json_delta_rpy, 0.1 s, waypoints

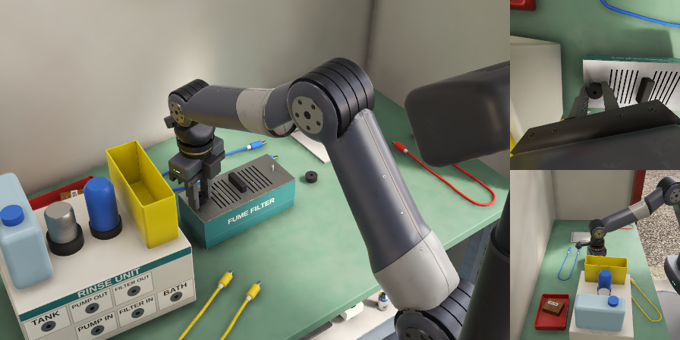R 597 35 98, 0 0 -100, 22 -98 0, 27. Base. Camera -229 624 1037, 57 -50 -65, -67 -75 0

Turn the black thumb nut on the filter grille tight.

{"arm": {"rotation": {"roll": -0.4, "pitch": 0.1, "yaw": -49.3}, "grip": 0.00}, "base": {"forward": 0.0, "left": 0.3, "turn_left": 0.0}}
